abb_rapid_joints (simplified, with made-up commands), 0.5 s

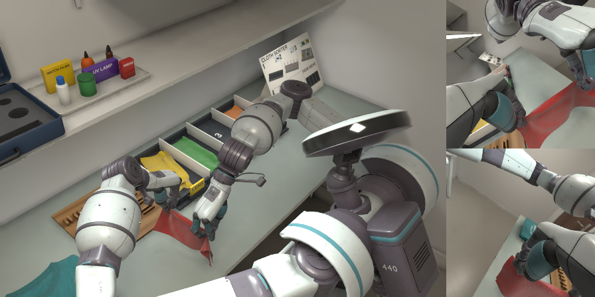R joints 125 20 -82 128 82 -55 20, 425 219 166, -1 9 -100, -3 99 9, 0, tips 19 49 152, 32 55 152, 5 63 156. L joints 132 71 -92 117 125 -62 -48, 597 218 164, 0 -10 -99, -3 99 -10, 0, tips 18 -46 154, 26 -64 155, 6 -60 154. Torso joints 314. Base. Camera -134 774 1131, 53 -57 -63, -72 -69 2
T_ROB_R: MoveAbsJ [124.9,20.4,-82.3,128.2,82.0,-55.3,19.8], v10, fine, tool0;
T_ROB_R: g_MoveTo 0.0;
T_ROB_R: Set_thumb [18.8,49.4,152.4];
T_ROB_R: Set_index [32.0,55.1,152.4];
T_ROB_R: Set_middle [4.8,62.8,155.5];
T_ROB_L: MoveAbsJ [131.9,70.6,-91.8,116.9,125.2,-62.4,-48.4], v10, fine, tool0;
T_ROB_L: g_MoveTo 0.0;
T_ROB_L: Set_thumb [18.5,-45.9,153.9];
T_ROB_L: Set_index [26.0,-63.8,155.0];
T_ROB_L: Set_middle [6.5,-60.3,154.4];
Set_torso [314.5];
Set_base [0.0,0.0,0.0];

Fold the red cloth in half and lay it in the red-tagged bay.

T_ROB_R: MoveAbsJ [124.9,20.5,-82.3,128.4,82.0,-55.2,19.8], v150, fine, tool0;
T_ROB_R: Set_thumb [24.2,73.4,143.0];
T_ROB_R: Set_index [28.3,43.4,146.9];
T_ROB_R: Set_middle [6.6,51.6,149.8];
T_ROB_L: MoveAbsJ [132.0,70.5,-91.8,117.0,125.1,-62.4,-48.2], v150, fine, tool0;
T_ROB_L: Set_thumb [24.0,-75.2,142.3];
T_ROB_L: Set_index [29.0,-42.6,146.2];
T_ROB_L: Set_middle [6.6,-52.0,149.3];
Set_base [1.3,-60.3,0.0];
